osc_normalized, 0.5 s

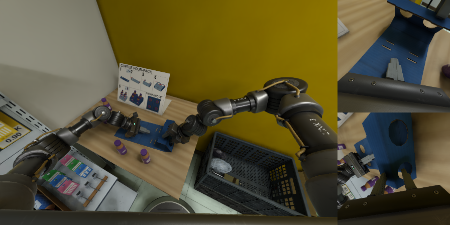R 445 12 87, 17 56 -81, -23 -78 -58, 42. L 531 143 18, 3 -77 -63, -100 -2 -1, 0. Base. Head 1 47. Camera 128 1 631, 69 1 -73, 2 -100 0

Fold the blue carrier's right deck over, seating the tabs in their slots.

[0.042, 0.114, -0.153, -0.068, 0.028, 0.000, 0.84, 0.000, 0.000, 0.000, 0.000, 0.000, 0.000, 0.99, 0.000, 0.000, 0.000, 0.000, 0.000]
